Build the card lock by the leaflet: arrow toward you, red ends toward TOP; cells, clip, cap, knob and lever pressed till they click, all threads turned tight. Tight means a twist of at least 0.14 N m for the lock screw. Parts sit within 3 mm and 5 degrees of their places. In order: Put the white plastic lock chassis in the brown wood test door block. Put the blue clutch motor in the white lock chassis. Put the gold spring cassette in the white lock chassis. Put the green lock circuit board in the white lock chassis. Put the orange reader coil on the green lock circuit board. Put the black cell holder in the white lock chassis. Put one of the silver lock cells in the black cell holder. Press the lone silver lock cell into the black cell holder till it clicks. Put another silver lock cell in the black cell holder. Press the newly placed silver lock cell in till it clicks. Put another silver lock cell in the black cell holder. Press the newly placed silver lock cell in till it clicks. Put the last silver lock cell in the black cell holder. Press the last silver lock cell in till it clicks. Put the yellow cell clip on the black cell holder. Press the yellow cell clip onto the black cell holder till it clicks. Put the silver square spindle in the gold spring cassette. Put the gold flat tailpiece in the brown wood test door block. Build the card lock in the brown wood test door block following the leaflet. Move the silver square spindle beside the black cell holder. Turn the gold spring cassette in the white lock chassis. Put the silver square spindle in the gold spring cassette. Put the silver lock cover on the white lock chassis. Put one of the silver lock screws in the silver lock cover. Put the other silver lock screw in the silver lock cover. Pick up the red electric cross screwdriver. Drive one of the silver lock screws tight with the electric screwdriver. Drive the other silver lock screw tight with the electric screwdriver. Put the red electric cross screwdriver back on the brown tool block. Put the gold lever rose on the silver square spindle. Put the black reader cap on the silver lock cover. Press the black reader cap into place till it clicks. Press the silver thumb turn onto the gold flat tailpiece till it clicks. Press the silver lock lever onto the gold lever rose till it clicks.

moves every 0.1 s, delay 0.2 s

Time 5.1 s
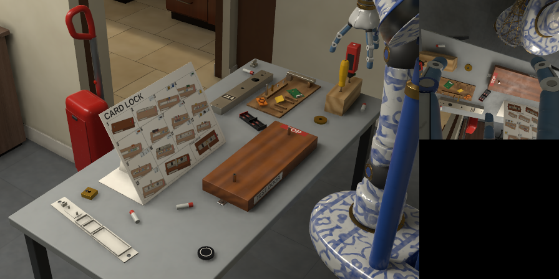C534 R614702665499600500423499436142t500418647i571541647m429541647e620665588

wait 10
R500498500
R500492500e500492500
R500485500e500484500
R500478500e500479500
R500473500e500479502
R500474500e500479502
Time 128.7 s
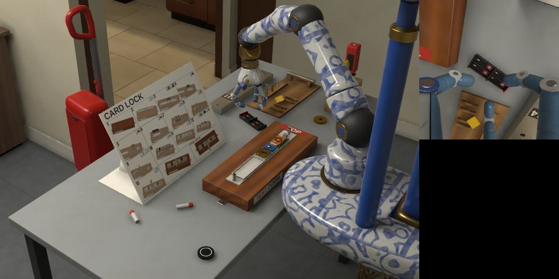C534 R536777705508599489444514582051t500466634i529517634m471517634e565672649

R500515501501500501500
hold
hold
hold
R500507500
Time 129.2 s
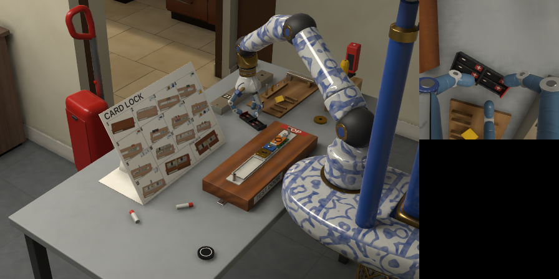C534 R535782706507599489445513582051t500466634i529517634m471517634e564677651

R500514501500499500500
R500517501
R500515501
R500509500
hold
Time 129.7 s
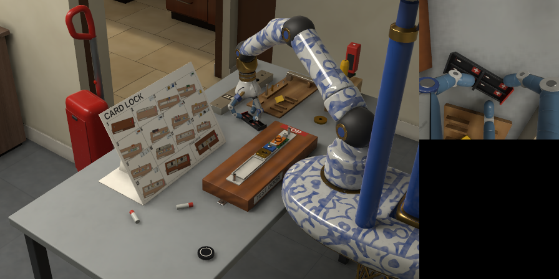C534 R535789706508599489444513582051t500466634i529517634m471517634e563680653

Rt500503499i498499498m503499498
Rt500505499i496497498m504498498
hold
Ri497498500m504498500
Ri499500500m500499500
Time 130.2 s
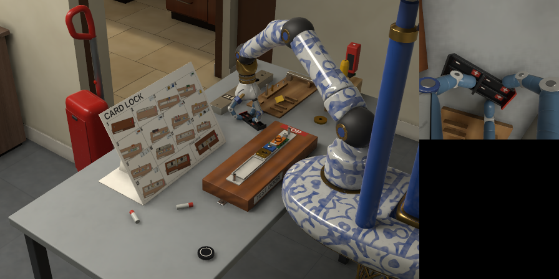C534 R535789706508599489444513582044t500470633i526515633m474515633e563681653

hold
Rt500497501i498499499m502499499
Rt500499500i495497498m506497498
Rt500502499i492496496m508496496
Ri492496496m508496496
Rt500503499i491497496
R500499500m509497496
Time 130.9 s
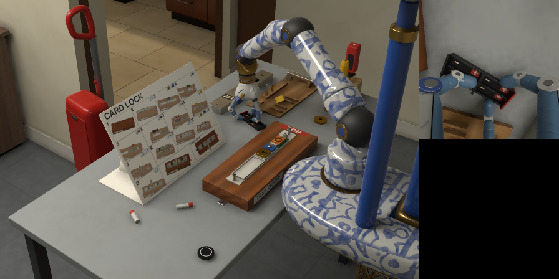C534 R535789706507599489444513582042t500471632i526513633m474513633e563681653

R500498500
R500493500
R500488500
R500485500
R500486500
R500492500
hold
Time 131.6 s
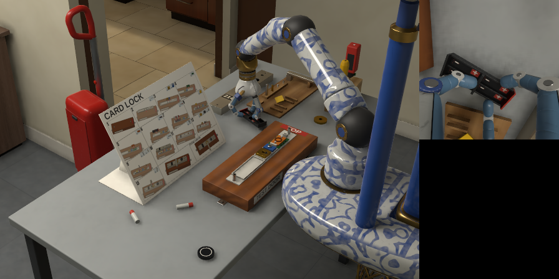C534 R535784706507599489444513582042t500471632i526513633m474513633e564678652

R500499500
Re504500501
hold
hold
R500488500
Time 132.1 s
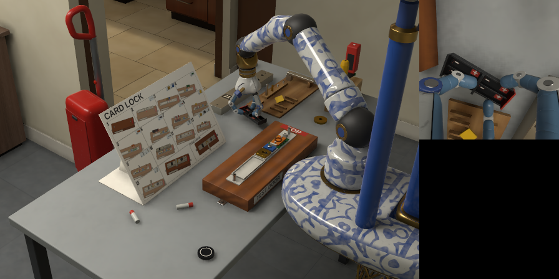C534 R535783706507599489444513582042t500471632i526513633m474513633e565677652

R500477497
R500474485500503500500
R499479471500507500500
R499487458500513500500
R499494451500518500500m509498496
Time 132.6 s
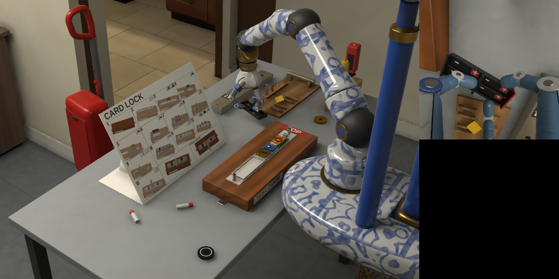C534 R535774700507599489448513584042t500471632i526513633m474513633e566669646

R499497447499522500500
R498497445499524501500
R498498447499526501500
R499498449499527500500
R499498450498526500500
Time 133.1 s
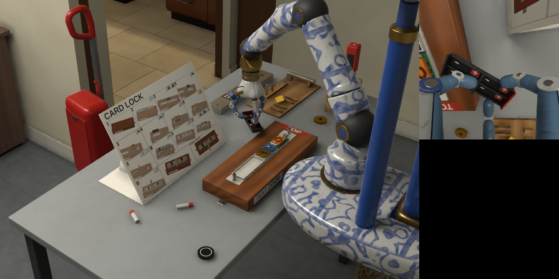C534 R534772673501599488484512598042t500471632i526513633m474513633e567654631

R499498451499526500500
R499498450499526500500
R499497449499525501500
R499497447499524501500
R499498447499523500500
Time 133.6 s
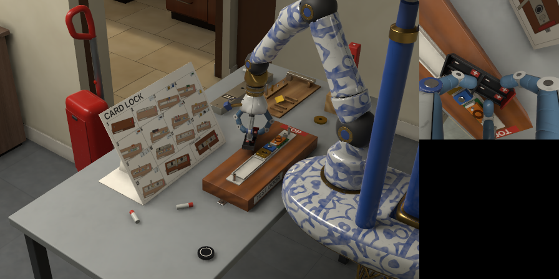C534 R533770647495599489530512595042t500471632i526513633m474513633e570645615

R498498448499520500500
R498499453499516500500i491498496
R499504466499510500500
R499509479499505500500m510498496
R500508491
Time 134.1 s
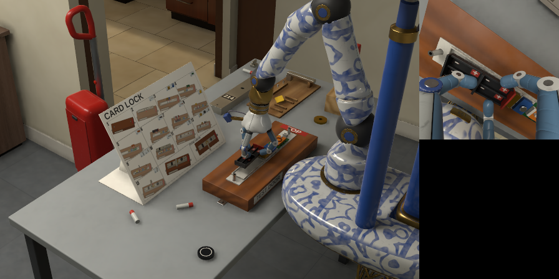C534 R532770623492599491559512580042t500471632i526513633m474513633e574640602

hold
hold
hold
R498501503
R497502505500501499500i490498496
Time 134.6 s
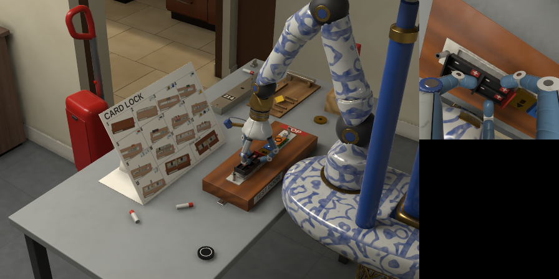C534 R532772621492599490560513579042t500471632i526513633m475513633e573640603

hold
hold
hold
R500501500
R500502500
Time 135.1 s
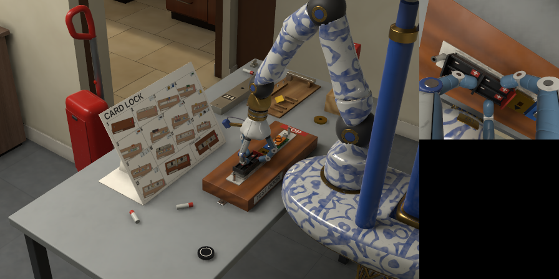C534 R532773622492599490561513579042t500471632i526513633m475513633e571641603

R500502500499500500500
R500502500
R500505501
R500507500
hold
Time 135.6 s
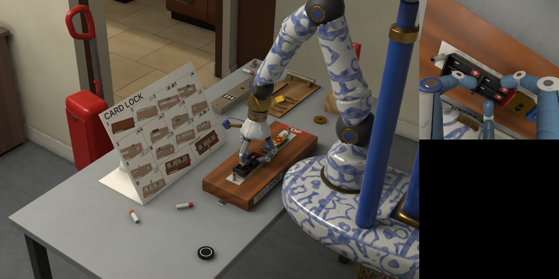C534 R531775622492599489561513578042t500471632i526513633m475513633e570642605

hold
hold
Rt500501500i495499498m505499498
Rt500500501i499500500m501500500
Rt500499500i501500500m499500500
Rt500498500i502501500m498501500
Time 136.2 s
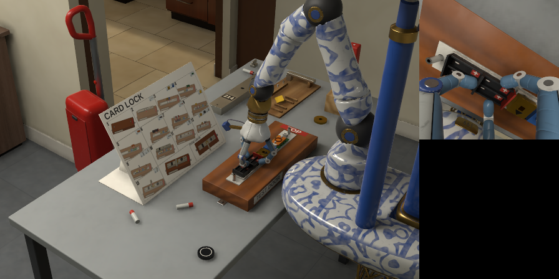C534 R531776622492599489560513579042t500471633i526513632m474514633e569642605

Rt500497500m497502500
Rt500496502i504503503m496503502
hold
hold
hold
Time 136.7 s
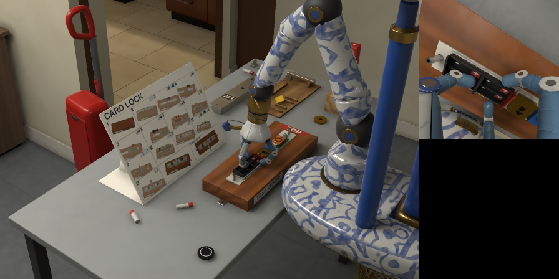C534 R531776622492599489561513578051t500467634i530516635m471516634e569642605

Ri500501500m499501501
hold
R500501500t500498500m499502502
hold
Rt500498501
Rt500499502
R500496500t500500501m498502502
R500486500t500500501m498503502
R496481495500498500500m499501500
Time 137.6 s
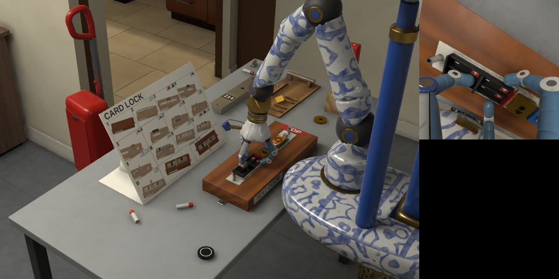C534 R531775622493599489561513578053t500465635i530517635m470517636e570642605

R488482487501493500500m501499499
R477489476501484500500t500506498i495497498m505497497
R468494467501475499500t500512498i490495498m510494497
R465498463501470499500t500511498i490495498m510494497
R465499464501467500500t500498500i499500498m501499498
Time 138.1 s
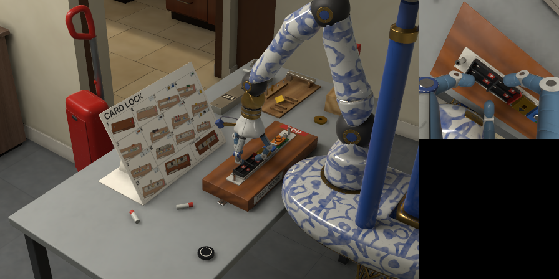C534 R523768613495599489543512590044t500471634i526515634m474515634e571640599

R468499466501465500500t500492500i498499499m502499499
R470499469502465500500t500498500i498499500m502499500
R469499472502465501500t500504499i499499500m501499500
R469499474501466501500t500507499i498499499m502499499
R470500477501466501500t500503500i499499500m502499500
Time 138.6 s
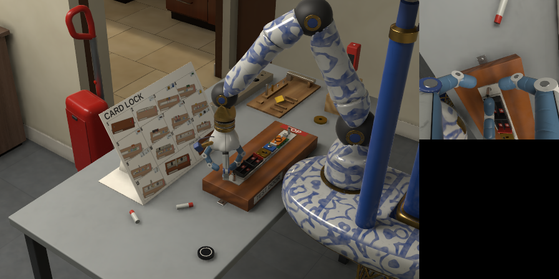C534 R506768596502600492482508598035t500472633i520512633m479512633e560645596

R469500479501465501500t500501500i499499500m501499500
R469500480501466502500t500502499i496498499m504498499
R468499482501466502500t500500499i499500500m500499500
R466499483501466502500t500502499i497499499m503498499
R465500485501466502500t500501501i501501501m499501501
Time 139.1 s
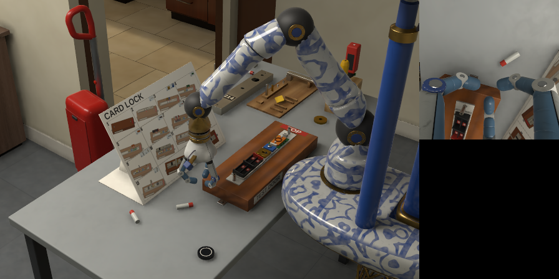C534 R488767585505600497424506565028t500477632i518511632m482510632e549651594

R464500486501465502500m499501501
R463500488501465502500
R460500489500466502500
R458500490500466502500
R455502490500466503500
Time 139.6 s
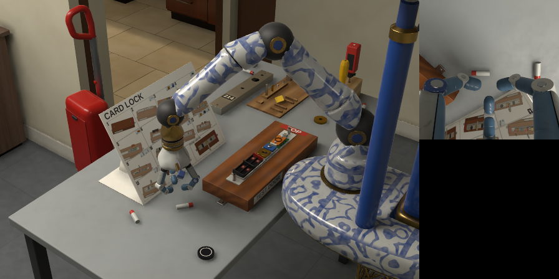C534 R470768579504600500401504513028t500478633i519511633m481511633e536662595

R452506489500466503500
R453515490500470502500
R458525492499478502500
R471530494499487502500
R485530497500494502500
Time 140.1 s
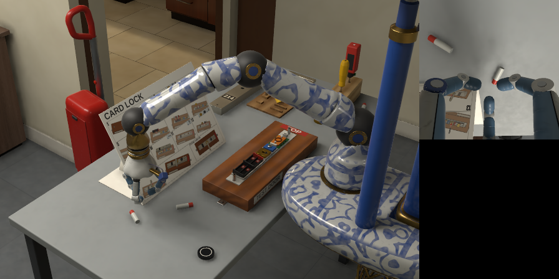C534 R447773574501600500408501460028t500478633i519511633m481511633e521684592

R495522499
R499511500
R500502500
hold
hold
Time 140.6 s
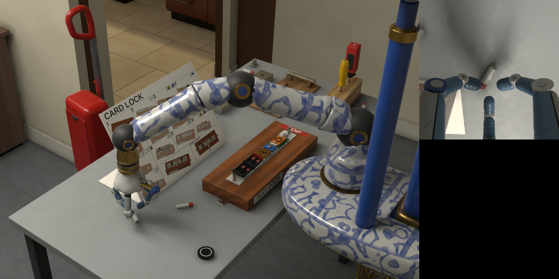C534 R443783573500600500411500455028t500478633i519511633m481511633e518692590

R500507500
R500514499
R501518499500500499500
R501516500
R500509500
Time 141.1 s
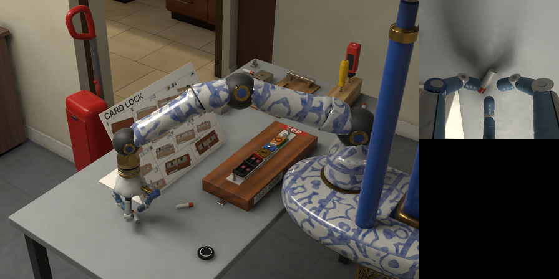C534 R443787573500600500411500455028t500478633i519511633m481511633e517695590

hold
hold
Rt500503500i498498500m502499500
R500500500t500505500i496497500m504497500
Rt500505500i496497500m504497500
Rt500504500i496497500m504497500
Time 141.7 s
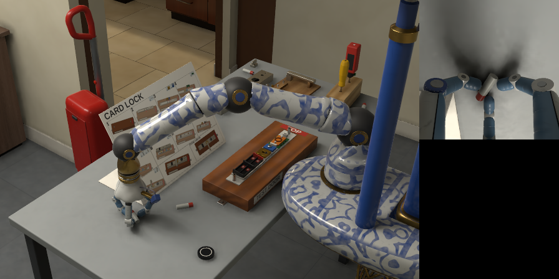C534 R443790573500600500411500455026t500479633i518511633m482511633e517696590

Rt500501500i496497500m505498500
Rt500499500i495497500m505497500
Ri495497499m505497499
Ri495497499m505497499
Ri495497499m505497499
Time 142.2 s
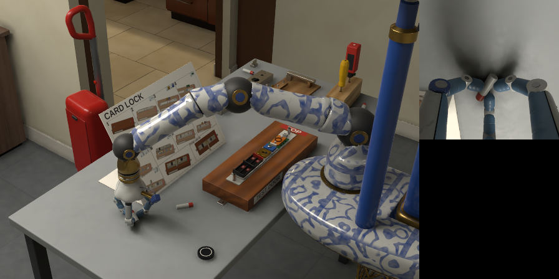C534 R443790573500600500411500455016t500481633i513507633m487508633e517696590

Ri495497499m505497499
Ri495497499m505496499
Ri495496499m505496499
Rt500503498i499498498m501498498
Rt500505497i496497496m503497496
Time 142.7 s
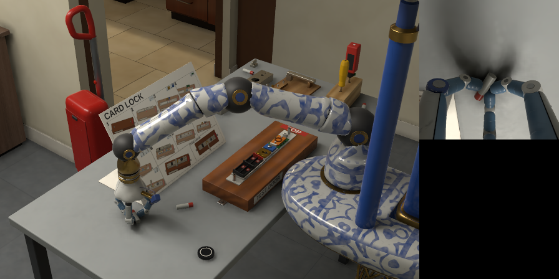C534 R443790573500600500411500455010t500480634i507505633m493505633e517696590

Rt500508496i494496494m506496494
Ri493495494m507495494
hold
R500499500
R500497500
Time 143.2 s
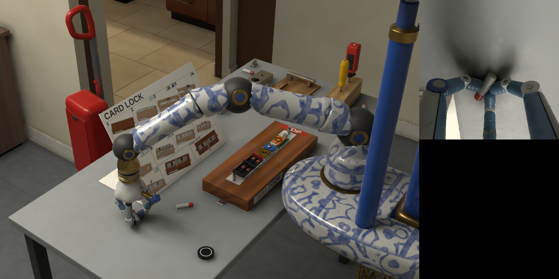C534 R443790573500600500411500455009t500481633i507506633m493506633e517696590

R500492500
R501488500
R501486501
R500487501e503494504
R500491500e501497504
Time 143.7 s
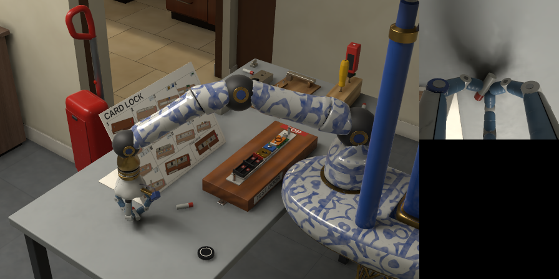C534 R443786573500600500411500455009t500481633i507506633m493506633e517694590

hold
hold
hold
R503489501
R509480501500501500500
R525480504500506500500
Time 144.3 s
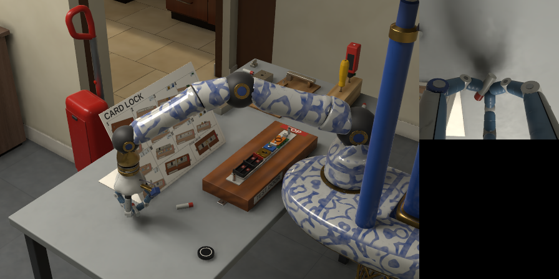C534 R443783573500600500411500455009t500481633i507506633m493506633e518692591

R540486506500511500500
R549491508500514500500
R553493509500517500500
R554494511500519499500
R553494513499521499500
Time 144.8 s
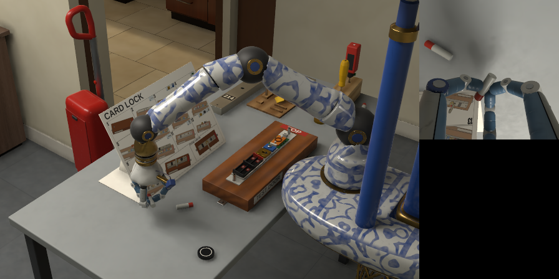C534 R460776575499600500405499470009t500481633i507506633m493506633e530669596

R552494516499522499500
R550494520500523499500
R548494524500524498500
R546495529500524498500
R543495533499523499500
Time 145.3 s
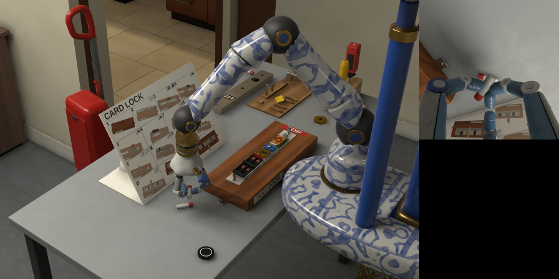C534 R487772583499600500400499508009t500481633i507506633m493506633e548652597

R540494536500522499500
R538494538500520499500
R536495539500519499500
R534495539500516499500
R531497536500513499500
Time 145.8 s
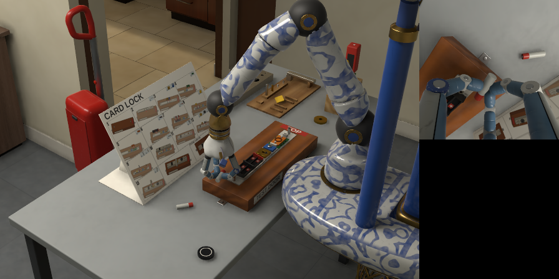C534 R509769601499600500411499546009t500481633i507506633m493506633e563643600

R524502527500509499500
R516507518500505499500
R507506508
R502503503
R500500500501500500500
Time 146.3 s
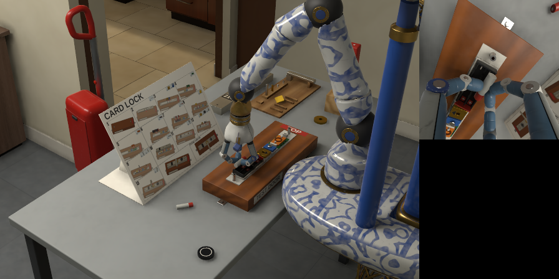C534 R521770615500600499421500561009t500481633i507506633m493506633e568642603

hold
hold
R500501499
R500503499499500500500
R500504499499500501500
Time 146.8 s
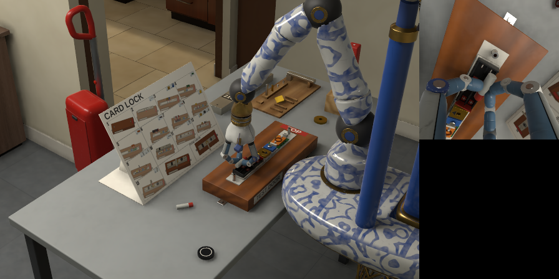C534 R521770615500600500421500561009t500481633i507506633m493506633e568642603

R500504499499499501500
R500505499
R500506500
R500507500
R500507500
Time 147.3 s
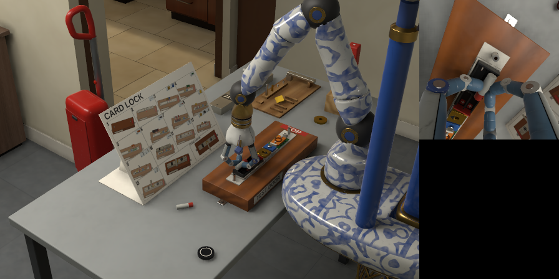C534 R521773614499600499420500560009t500481633i507506633m493506633e566643604

hold
R500503500
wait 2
R500499500
R500495500
R500492500
